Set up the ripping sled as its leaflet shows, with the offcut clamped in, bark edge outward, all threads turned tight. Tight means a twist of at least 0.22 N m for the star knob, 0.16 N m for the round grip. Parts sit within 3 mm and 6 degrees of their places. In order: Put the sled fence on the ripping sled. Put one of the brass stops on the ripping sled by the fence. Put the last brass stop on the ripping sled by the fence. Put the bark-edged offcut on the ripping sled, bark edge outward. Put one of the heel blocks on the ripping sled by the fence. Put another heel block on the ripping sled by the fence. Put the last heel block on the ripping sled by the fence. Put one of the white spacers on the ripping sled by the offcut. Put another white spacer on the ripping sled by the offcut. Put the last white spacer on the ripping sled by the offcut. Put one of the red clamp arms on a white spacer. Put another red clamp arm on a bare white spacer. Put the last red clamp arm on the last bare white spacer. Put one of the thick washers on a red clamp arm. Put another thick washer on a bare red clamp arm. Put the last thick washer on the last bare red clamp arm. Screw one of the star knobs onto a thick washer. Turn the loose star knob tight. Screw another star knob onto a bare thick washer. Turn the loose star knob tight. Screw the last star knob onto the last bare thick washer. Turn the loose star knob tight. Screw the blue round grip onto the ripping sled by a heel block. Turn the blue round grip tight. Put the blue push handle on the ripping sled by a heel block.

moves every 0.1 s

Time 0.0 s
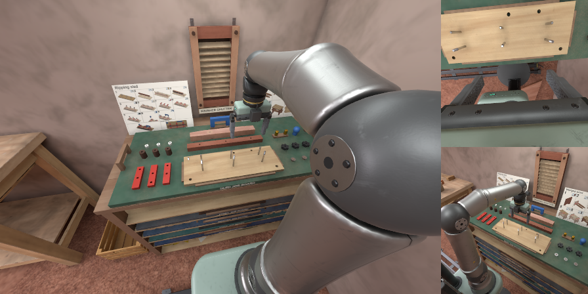C543 R528587360500600500598500518110e534520270

hold
R500498500
R500492500e500492500
R500485500e500483500
R500479500e500479500
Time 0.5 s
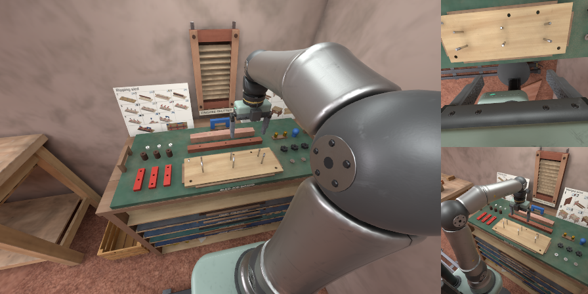C543 R528587360500600500598500518110e534521270

R500474500e500479500
R500474500e500479500
R500479500e500479500
R500480500e500480500
R500480500e500480500
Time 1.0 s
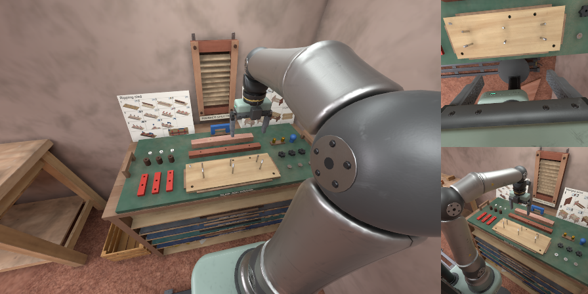C543 R528585360500600500598500518110e534521270

R500480500e500480500
R500480500e500480500
R500482500e500480500
R500486500e500480501
R500493500e500487501
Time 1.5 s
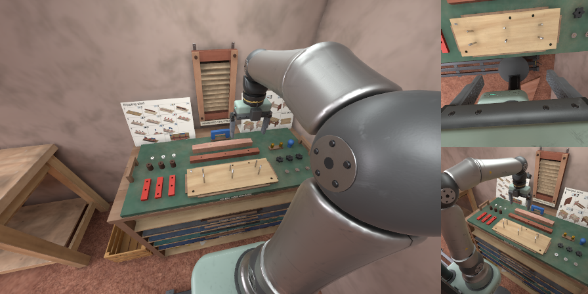C543 R528587360500600500598500519110e534521270

R500499500
hold
hold
hold
R498505506500505500460
R495512512500511500460
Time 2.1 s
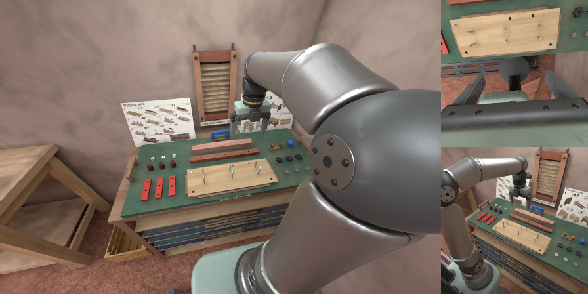C543 R527588361500600500599500515089e534520271

R492521521500518500467
R490528528500525500500
R488534533500529500500
R486536536500531500500
R486536536501532500500
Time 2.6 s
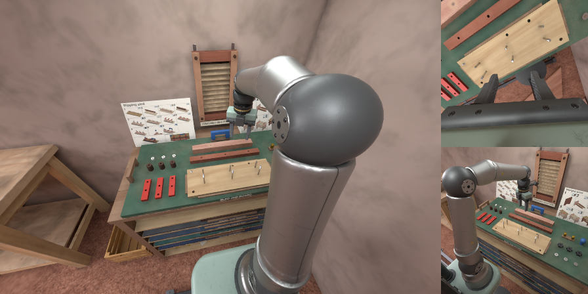C543 R522604377500600499595500469056e529524289

R486537537501532500500
R487537536501532500500
R486537536500532500500
R486536536500533500500
R486537536501533500500
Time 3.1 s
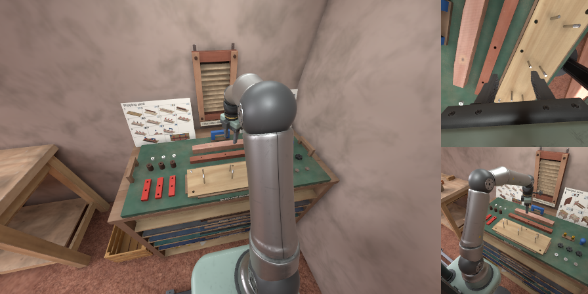C543 R514624397500600499559499419056e521534312

R488538532501532500500
R490540528501530500500
R492544521501520500500
R494545514501509500500
R497536508
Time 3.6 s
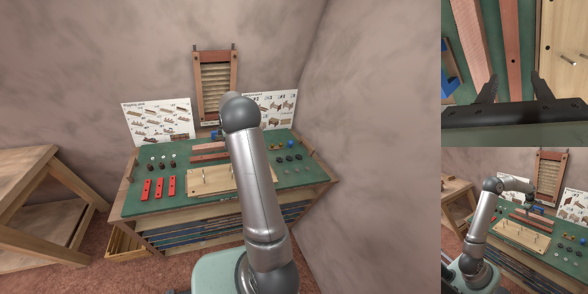C543 R509648410500600500519499402056e513549329

R499524503
R500512500
hold
hold
hold
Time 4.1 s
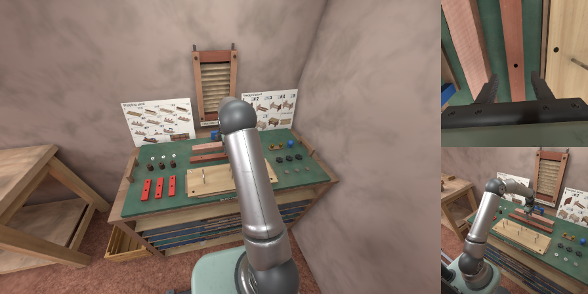C543 R509654411500600500519500402056e513552332

R502510499
R503520499
R503527499500501500500
R502528499
R502527499
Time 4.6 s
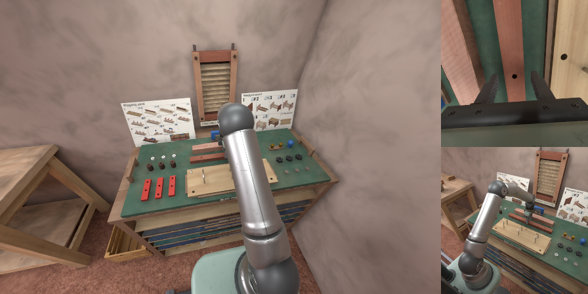C543 R510666410500600500518500402056e512556335

R501522500
R500512500
hold
hold
R500500500500500500460
R500500500500500500460
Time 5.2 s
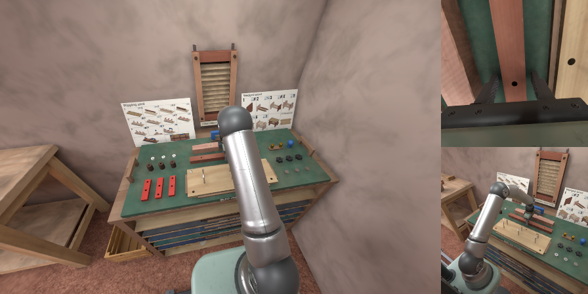C543 R510671410500600500518500402054e512558337

R500500500500500500460
R500500500500500500490
R500500500500500500490
R500500500500500500490
R500498500
R500491500
R500481500
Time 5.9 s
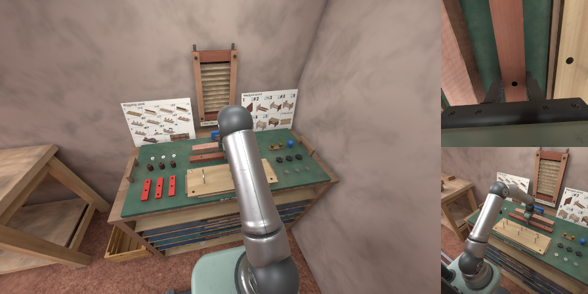C543 R510669410500600500518500402036e512558337

R500467500
R500455498
R502450488
R505452476
R507465462
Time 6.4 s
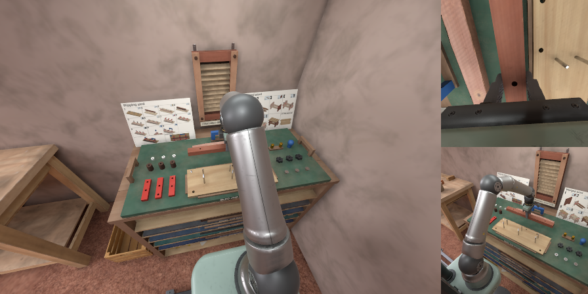C543 R512645403500600501518501402036e514545325

R509480451
R510491445
R511497443
R510500447
R508501453
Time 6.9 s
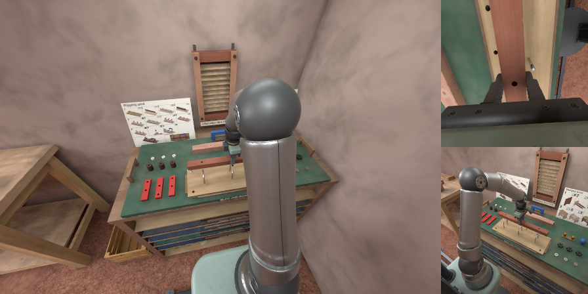C543 R517642374500600501518501402036e520529303

R506505468
R503509483
R501508494
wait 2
R500499500
R500500500
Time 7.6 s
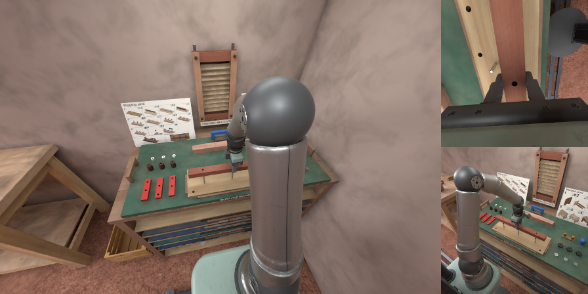C543 R518645367500600500518500402036e521527298

R500504500
R500508500
R500508500
R500508500
R500514500
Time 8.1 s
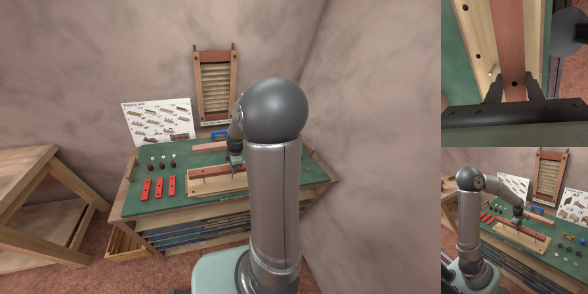C543 R518649367500600500518500402036e521528301

R500521500
R500524500500500501500
R500525500
R500523500500500500500
R500520500
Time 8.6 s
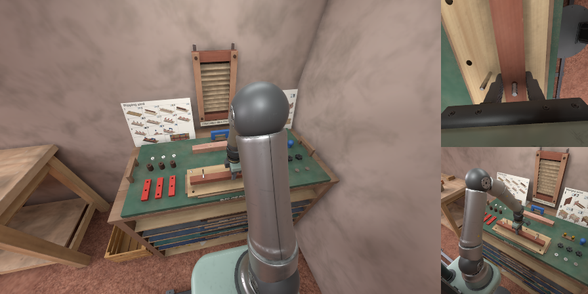C543 R518662367500600500518500402036e518533310

R500514500
R500509500
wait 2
R500501500
hold
R500501500500500500511
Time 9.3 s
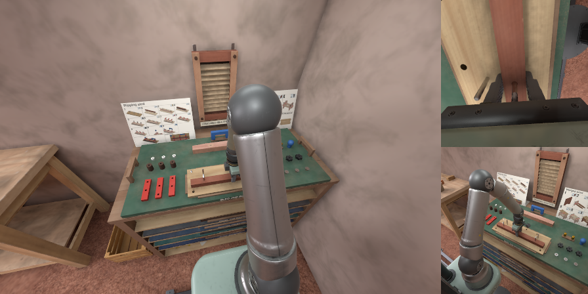C543 R518666367500600500518500402036e517535313

hold
hold
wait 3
R500499500
R500491500
R500479500
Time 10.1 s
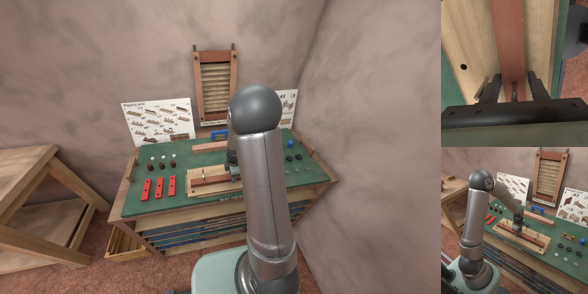C543 R518665367500600500518500402047e518534312

R501464501
R504454503500498500500
R516459514499490500500
R529471526499480500500
R540486536500474500500
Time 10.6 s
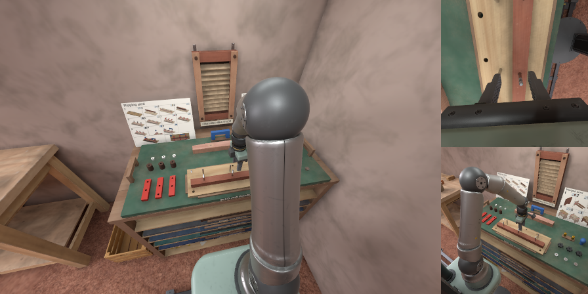C543 R525645373500600500533500406047e523529303

R545497540500471500500
R547502542500469500500
R548503542500469500500
R548501541500469500500
R547502542500469500500
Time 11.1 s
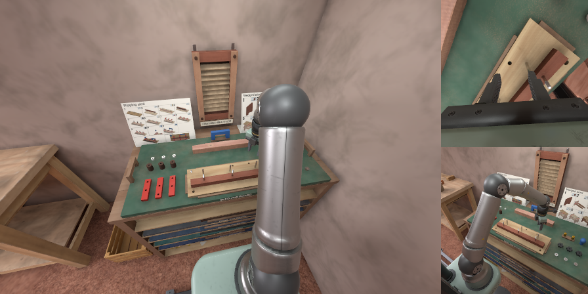C543 R551645396500600499579500439047e535539321

R547502542501469500500
R547501542501469500500
R547501542501469500500
R546503542501470500500
R543504538501471500500
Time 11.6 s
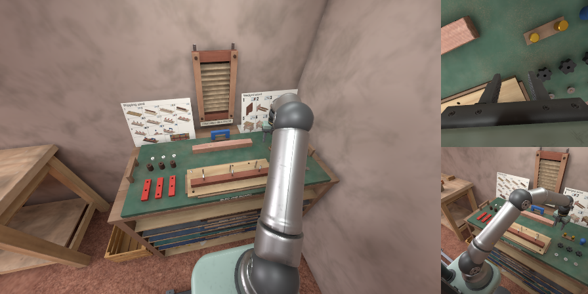C543 R577646419500600499600500493047e552557337

R537507533501474499500
R523513521501484499500
R510517510
R503511503
hold
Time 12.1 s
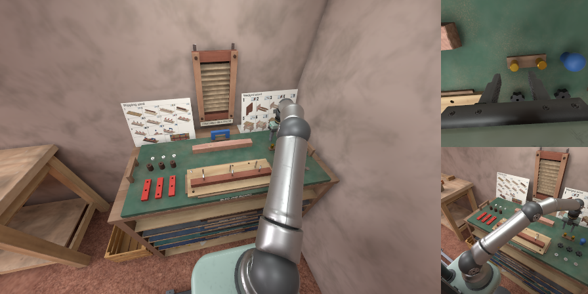C543 R588652428500600500598500518047e560572345

hold
R499499500500500500500
hold
R500502500500500500493
R500509500
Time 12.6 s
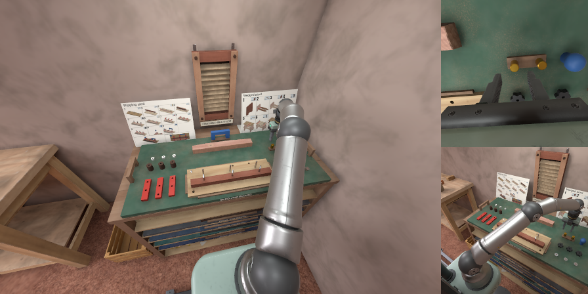C543 R588652428500600500598500518040e560572345

R500518500
R499524500
R499525501
R500524501
R500520500
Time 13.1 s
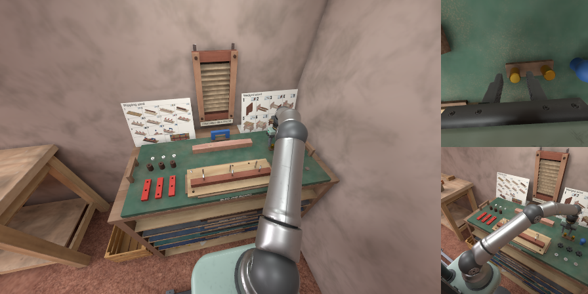C543 R588664429500600500598500518040e561577347

R500511499
R500503500
hold
hold
R500500500500500500460
hold
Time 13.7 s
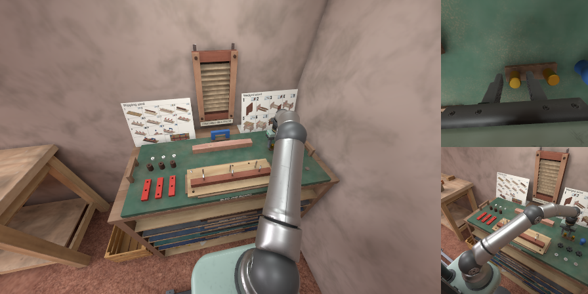C543 R588667429500600500598500518028e561578348

hold
hold
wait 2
R500495500
R500487500
R499475497
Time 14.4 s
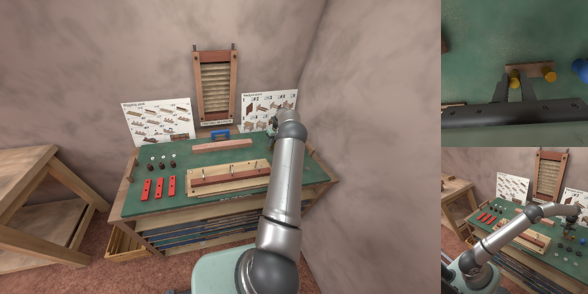C543 R588663428500600500598500518019e561577347

R498464491
R494465477
R490478459
R486490447
R485497443
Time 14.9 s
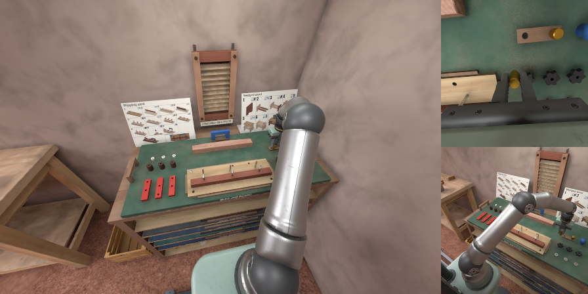C543 R583651409501600500598499518019e557555334

R485499443
R485500443
R485500443
R485500443499500501500
R487505447
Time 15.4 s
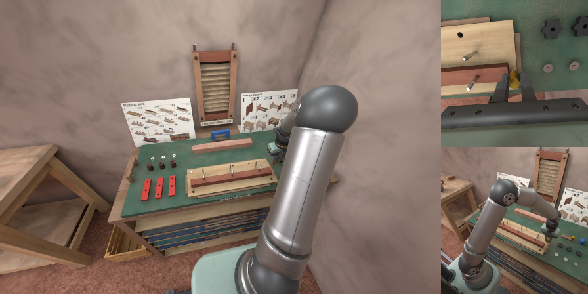C543 R574651378500600500598500518019e551536314

R489513455
R492519469
R496520485
R499515497
R500507500
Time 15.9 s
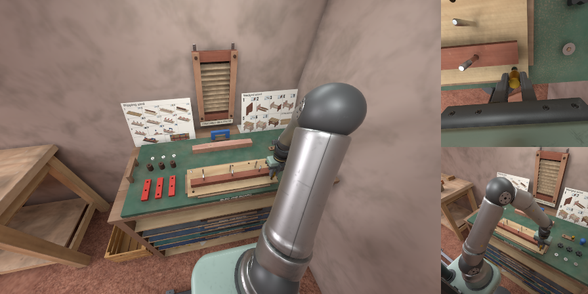C543 R572660366500600499598500518019e550534310

hold
hold
hold
R500504501
R500509501
R500509500
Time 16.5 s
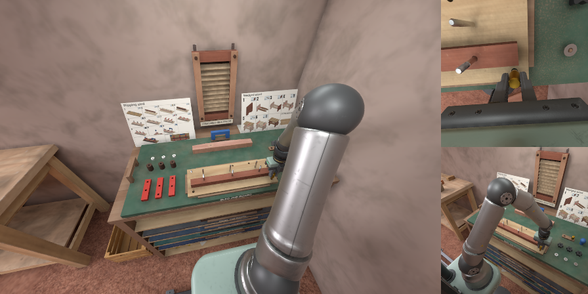C543 R572662367500600500598500518019e551535312

R500508500
R500507500
R500507500
R500508500
R500508500
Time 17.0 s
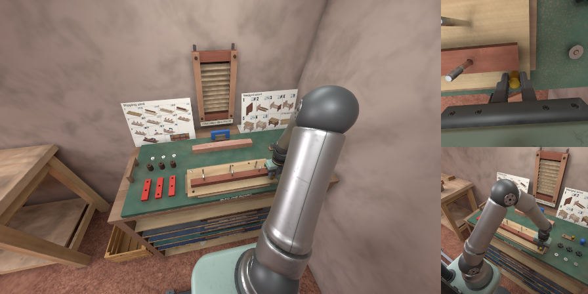C543 R572666367500600500598500518019e552536314

hold
R500503500
hold
hold
R500503500500500500521
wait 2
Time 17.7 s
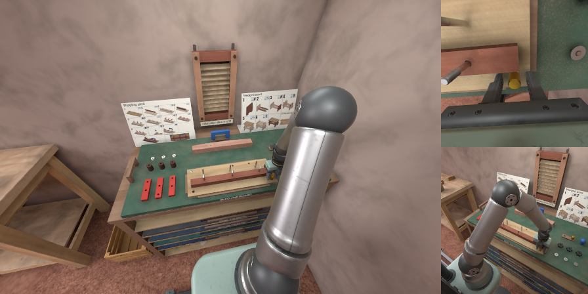C543 R572667367500600500598500518040e552537315

hold
hold
hold
R500495500
R500487500
R500475500
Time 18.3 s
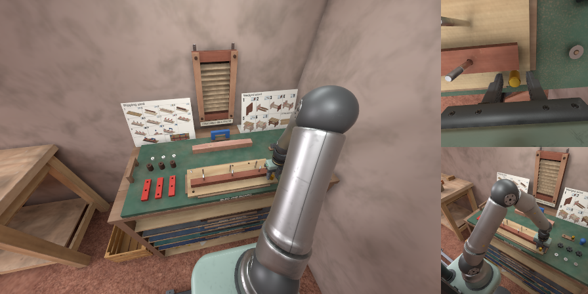C543 R572665367500600500598500518040e552536313

R500462500
R504456509
R511459523
R518473537
R523489547
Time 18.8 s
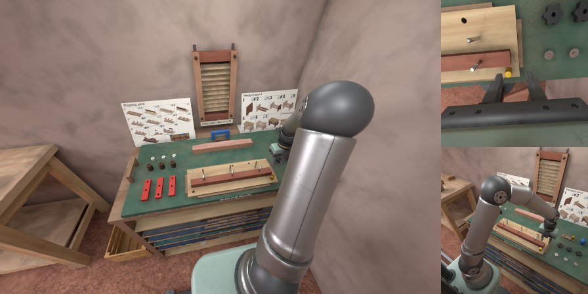C543 R576645376500600500598500518040e550532308

R525500552
R525503553
R525502553
R525502554
R526503554
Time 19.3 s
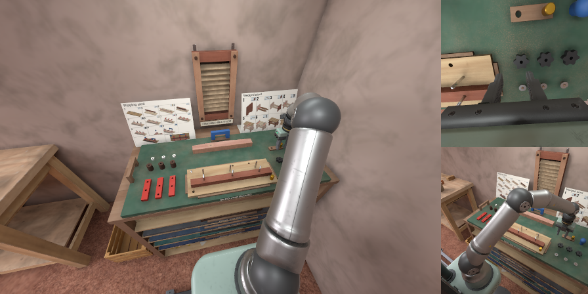C543 R590645405499600499598501518040e559550329

R526503553
R524504549
R519506541
R515508533
R510513521
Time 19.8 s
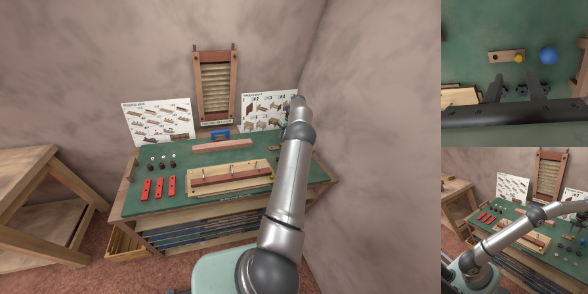C543 R601647429499600499598501518040e567580346

R505516510
R501510504
hold
hold
hold
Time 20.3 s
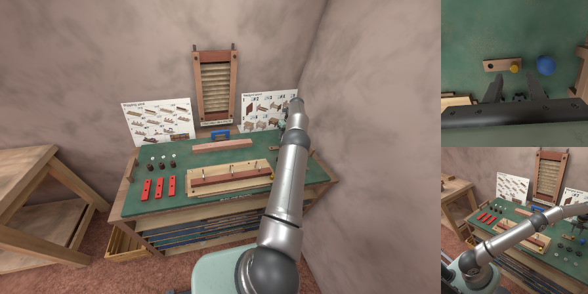C543 R603652432500600500598500518040e568587349

R500509499
R500518499
R501523499
R500526499
R500524499
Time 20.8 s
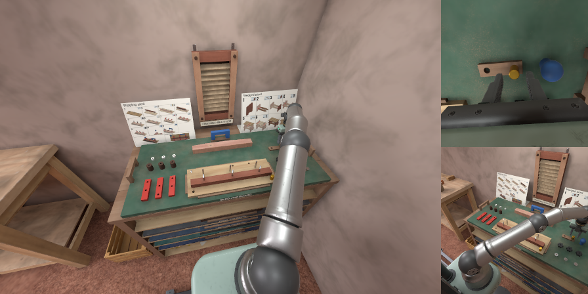C543 R603661431500600500598500518040e568589349

R500520500
R500511501
hold
hold
hold
